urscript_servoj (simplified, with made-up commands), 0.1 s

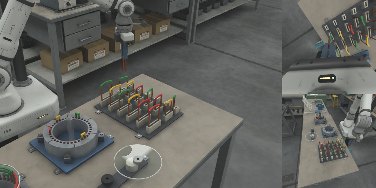R joints -68 23 94 0 64 -4, 263 499 1055, 0 0 -100, 95 -32 0, 4. Torso joints 485. Camera 1246 -345 1675, -60 59 -54, 68 73 3
servoj([-1.1842, 0.4000, 1.6321, -0.0017, 1.1093, -0.0626])
rq_move(246)
set_torso([0.485])

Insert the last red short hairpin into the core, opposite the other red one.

servoj([-1.1317, 0.3399, 1.6900, -0.0018, 1.1122, 0.0594])
rq_move(255)
